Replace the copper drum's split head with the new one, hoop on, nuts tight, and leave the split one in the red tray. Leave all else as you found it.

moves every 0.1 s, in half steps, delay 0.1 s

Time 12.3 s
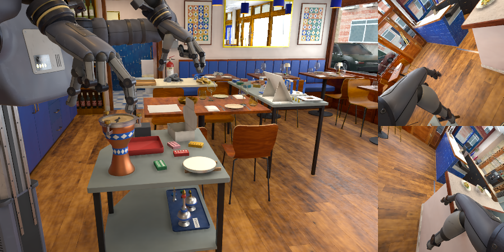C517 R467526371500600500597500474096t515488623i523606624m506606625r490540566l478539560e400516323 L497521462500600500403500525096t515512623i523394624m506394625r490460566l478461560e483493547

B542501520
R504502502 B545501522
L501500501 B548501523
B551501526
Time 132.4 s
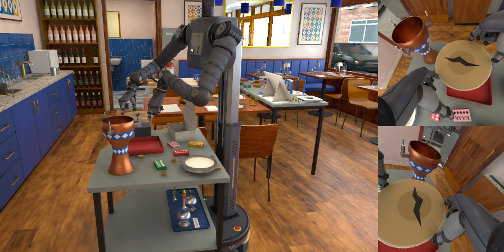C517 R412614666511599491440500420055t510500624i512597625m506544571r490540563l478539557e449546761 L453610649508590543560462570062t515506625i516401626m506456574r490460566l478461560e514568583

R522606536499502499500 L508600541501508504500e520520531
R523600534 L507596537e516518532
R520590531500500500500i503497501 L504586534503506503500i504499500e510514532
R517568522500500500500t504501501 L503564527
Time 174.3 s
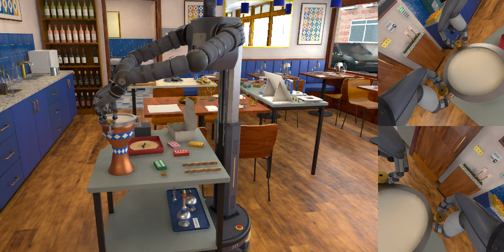C517 R392590606500600500414500449028t515526624i524570626m506569625r490542557l478541551e417530699 L409591563500600499597499475031t516476624i524431625m506430625r490458559l478459553e508522547

R499500501500432500500t500498500i499500500m500501501r500499507l500499504 L498500504501434501500t499500500i500499500r500500502e515532502
R501502501499432499500r500499506l500499503e486470526 L499500501500432500500r500500503l501502503e509552516
R501500501499434499500l500500502 L499496499500432500500r500499503l501502503e503558527
R499498501500434500500r500500502 L500498497500432500500r500500502l500500503
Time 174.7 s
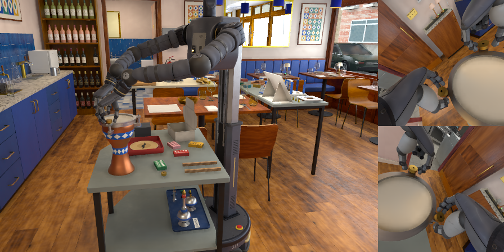C517 R392591606500600500450500414031t515524624i524570626m506570625r490540564l478539556e414524705 L409590564500600500597500523032t515476624i524430625m507430625r490458561l478460556e511531550

R499500501500434500500r500500502l501500502 L499500499500432500500r500500502l500500502
R497500500500434500500 L499500499500432500500l500500502
R499500499500434500500l500500502 L499502501500432500500r500500502
R500500497499434499500l500500502 L499500501499434499500
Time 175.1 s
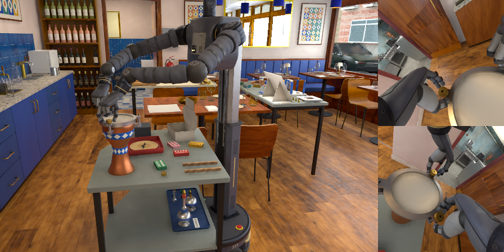C517 R392590606500600501496501400031t515524624i523570626m506570626r490540566l479539558e413523703 L409590564500600501574500567032t515476624i524430625m507430625r490458564l478460558e506536557

R500500500499434499500t500502500i500497500m500497500 L501502501499434499500t500498500i500502500m500503500r500502502l501501501
R503498500500434500500t500505500i500495500m500495500 L501502501500436500500t500496500i500505500m500505500r500502502
R503500500500438500500t500502500i500498500m500499500 L501500501500442500500t500496500m500505500
R501500499500478500500t501515496i499492498m500493497r500500498l500500499 L500500500499480499500t500496500i500504500
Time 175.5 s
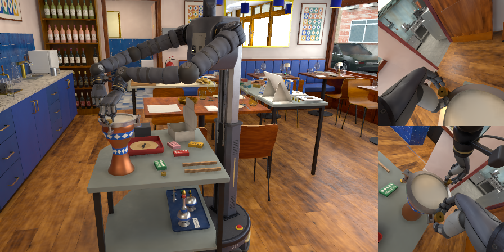C517 R392590606500600500542500409024t515527624i524567626m506567626r490540566l479539559e416526693 L409591564500600500536500593025t515473624i524434625m507434625r490460566l479461559e497538566

R500500500500528500500t502523492i499489496m500489495r500500497l501500497 L500500500499528499500t500493499i500503499m500504499r500500499
R501498501501556501500t503526491i499487496m500487495e486484550 L503500500500556500500t501481494i499508497m499509496r500500497l500499498
R501498501500564503500i498487496r500500497l501501497 L504500499500564500500t502473490i498512496m499513494l501500497
R503498500499566501500r500500497 L503500497500568500500t501477492i498510497m499511495r500500497l501500497e542488454
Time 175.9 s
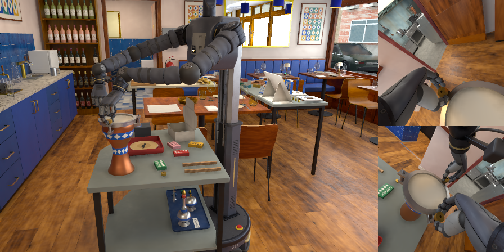C517 R392591606500600501511501401019t515531624i524565625m507565624r490540563l479539556e414524701 L409591564500600500563500578020t516470624i523436625m506435625r490460564l479461558e503538560

R503500500500566500500t502520493i498488497m499489496l500500498e496492531 L502498496500568500500t501479493i499511497m500512496r500500497l501500497
R503500500500566500500t502517494i498490497m499491497r500500497l500500498e506520522 L502498496500568500500t500480493i499510497m500511496r500500497
R503500500500568500500t502514496i498492498m500493498l500500498e515544513 L502498496500570500500t499483495i499508498m500509497r500500497l500500498
R501500499500570500500t502512496i498493498m500494498r500501497l500501498e524560503 L502500496500570500500t499486496i499506499m500507498r500500497l500500498e523474468
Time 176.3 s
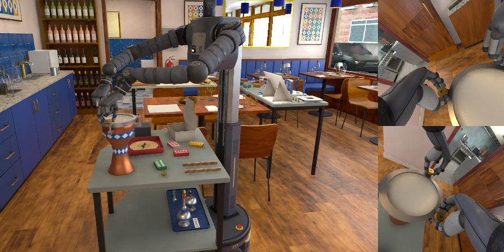C517 R392591606500600500469500405019t515531624i524565625m506565625r491540560l479540554e414524705 L409591564501600500590500544019t517471624i524437625m506436625r491460561l479461555e508535554

R501498499500572500500t501510497i499494498l500501498e532570490 L502500496501570501500t498489497i499504499m500506498l500500498
R501498499500574500500t501509497m500495498e532562479 L502500496500572500500t498491498i499503499m500505498r500499498l500499498
R500500500500574500500t501508498r499501499l500501499 L502500496500574500500t498495499i500502500m500503499
R500500500500572500500t501509497r499501499l500501499 L500500494500574500500t498496499i500501500r499498499
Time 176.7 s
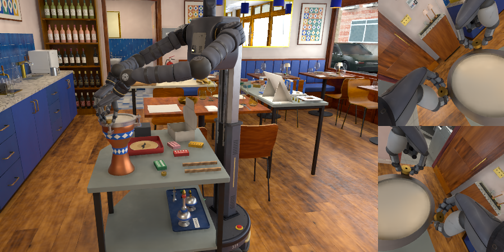C517 R392591606500600500421500438020t515530624i524566625m506565625r490541557l479541552e421539702 L409591564501600500599499486021t516471624i523436625m507435625r491460558l479460552e511530549

R501498499500572500500t501510497 L500500494501572501500m500503499r499498500l500499500
R501498499501572501500t501507498i499495499m500497499r500501499 L500500494501572501500t498497499m500502499
R500500500503570500500t500503500i500498500m500499500 L499500496501570501500t499499500i500501500m500501500r500501500
R500498500501560499500t500499500i500501500m500501500r500500501 L499500496500560500500t500501500i500499500m500499500r501501500l500501500
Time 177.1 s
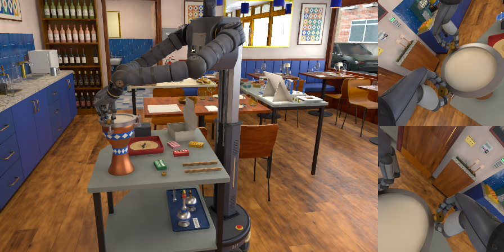C517 R392591605500600500401500487021t516529624i524566625m506565625r490542556l478542551e425543690 L409591564501600500579500439023t516472624i524435626m507434625r490458558l478459552e503530555

R500498500500516500500t500498500i500502500m500502500r500499501l500500501e501496486 L499500499499518501500t500502500i500498500m500498500
R500500500500466500500t500497500i500503500m500503500 L500500500499470501500t500503500i500498500m500497500
R501500501500438500500 L503498500500440500500t500504500i500497500m500496500
R503498503500430500500i500501500 L503498503500430500500
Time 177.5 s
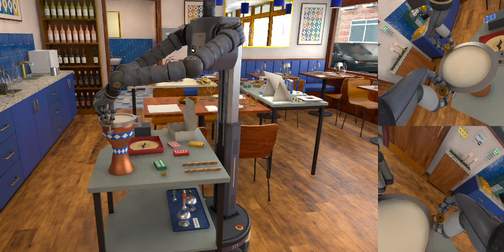C517 R392591605500600500403500475027t516526624i524569625m506568625r490541557l478542552e424542693 L409591563501600499586499448029t516475624i524431626m507431626r491459558l478460552e506530553

R503500503500428500500t500499500r500500501l501499500 L501498504501428501500
R500500500500426500500m500501500r500498503l501498503e479476551 L500500503501426501500r500501502l501500502e527516489
R500502500499424499500t500498500i500501500r500499506l500499502 L499500501501426501500r499501502l500500503
R499500501499424499500l500499505e479464533 L499500501500424500500r499499504l500501503
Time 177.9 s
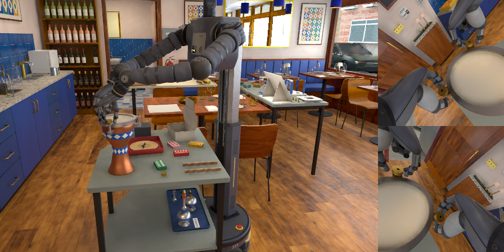C517 R392591605500600501430501429029t515525624i524569625m506569625r490540560l478540554e420538703 L409591564500600500600500499032t516477624i524430626m507430626r491460559l479460554e512532550

R500500503499424499500 L500498500500424500500t500499500r499500504l500500504
R499498501499426499500r500500502l501499504 L500498503501424501500
R499500499499426499500r500500502 L500500500500424500500r500500502l500500503
R497500500499426501500r500500502 L497500500500424500500t499500500r500500502
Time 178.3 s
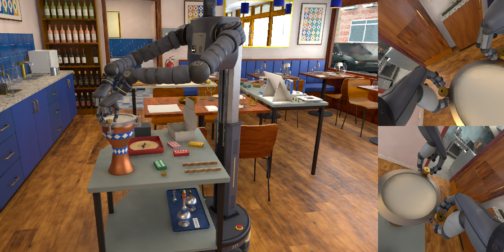C517 R392591606501600501478501402031t515524624i524570625m506569625r490540564l479539558e417532705 L409590564500600500585500552031t516476624i524430626m507430626r490460563l478460558e509536554

R499498499499424501500l500500501 L497502500500424500500r500500502
R500498500500424500500t500502500i500498500m500498500r500500501 L500500500499426499500t499498500i500504500m499503500r500500502l501500501
R501498499499428499500t500504500i500495500m500495500 L500500500499430499500t500495500i500506500m499506500
R501498499499438499500 L501500501499438499500r500500501e454496547
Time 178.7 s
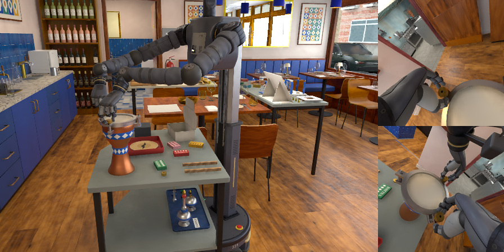C517 R392591606500600500532500405027t516526624i524568625m506567625r490540566l479539559e417531696 L409591564499600500546500589026t515474624i524434626m506432626r490459566l479461559e499539565

R501500499500478500500t500501500i500499500m500499500 L501500501500478500500t501493499i499505499m500503499
R500500500501528501500t500505499i499498499m500498499r500500499 L501500499500528500500t502485496i498508497m500505497r500500497l500500498
R501500504501562501500t501514496i499494498m500494497r500500497l500500497e489500556 L503500500499562499500t502484495m500506497
R503500503499574501500t501512497i499494499m500495498l501500497 L504498499499576499500t501484495i499508498m500506498r500500497l501500497
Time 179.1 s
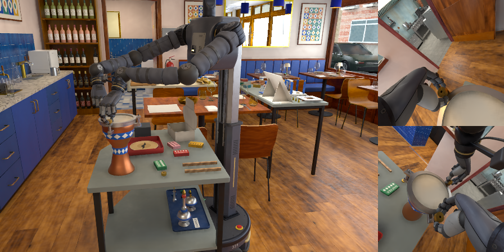C517 R392591606500600501522501402021t515530624i524566625m506566625r490540565l479539559e417531699 L409591564500600500554500584021t516471624i523436625m506436624r490459564l479461558e501539563

R503500500499578501500t501512496i499493498m500494497r500500497e501510548 L503498497500580500500r500500497e548486446
R504500499500580500500t502513496i498491498m500492497r500500497l501501498e517538531 L500500497500582500500t499484495i499510497m500507497l501499498
R504500499500582500500t502515495i498490497m500491497l501501498e532564511 L500500497500584500500t499485496m500507498r500500497l500500498
R501498499499582501500t503519493i498489496m499490496r500500497l500500498e540568496 L502498496501584499500t499487497i499507498m500505499l500500498e526470463
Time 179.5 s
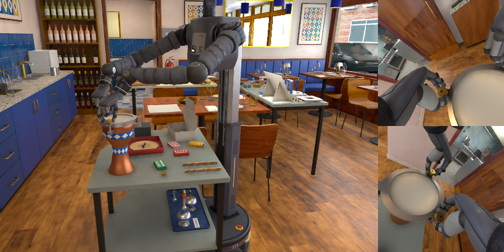C517 R392591606500600501464501407020t515531623i524566625m506565625r490540561l479540555e420538705 L409591564500600499592500539020t516471624i524437625m506436624r490460561l479460555e510535553

R501498499499580501500t503521492i498488496m499489495r500500497l500500498 L502500496501580499500m500504499r500499497l500500498
R501498499500576500500t503520493l500500498 L502500496501574501500t499489497i499506498l500499498
R501498499501574501500m500490496r500501498l500501498 L502500496501572501500t498493498i499504499m500502499r500499498l500499498
R500498500501572501500t502519494i499489497r500501498l500501498 L499500496500574500500t498495498i499503499m500501499r500499498
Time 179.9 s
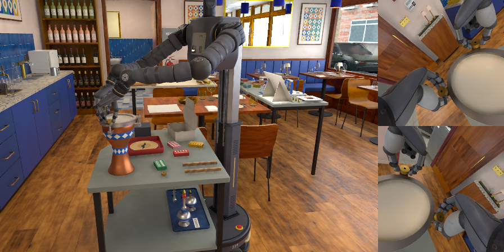C517 R392591606500600500419500441019t516531623i523565625m505564624r490540558l479540553e426547700 L409591564501600500599499484020t516471624i525436625m506435625r490459558l479459553e511531550

R500498500500572500500t501515495i499491497m500493497 L499500496500574500500t498496499r500499499l500499499
R499498499500572500500t501511497i499493498m500495498 L500500497501572501500t499497500i499503500m500501500r500499500
R499498499501568501500t500503499i499498499m500498499r500500501l500500501 L499500499501568501500t500499500i500501500r500500501l500500501
R501498499501552501500t500499500i499501500m500501500 L499500499501554501500t501501500i500500499m500499500r500501501l500501501
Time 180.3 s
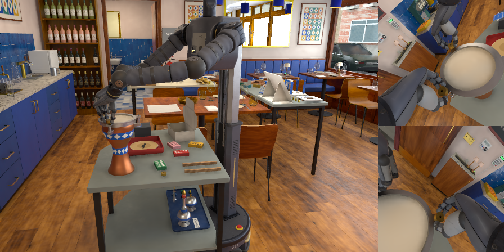C517 R392591605500600500401500489020t515530624i524566625m506564624r490541557l478541552e431550688 L409591564501600500578499437022t515471624i524434626m506435625r490458557l478459552e503530555

R500498500500506500500t500499500i500503500m500503500 L500500500500508500500t501502500i500499499m500498500
R500498500500460500500t500498500i500503500m500503500e481492536 L501500501500462500500t500503500i500497500m500496500
R503498503500436500500i500502500 L503498500499436501500t500503500e551500459
R503498503500426500500i500499500 L504498502500426500500i500498500
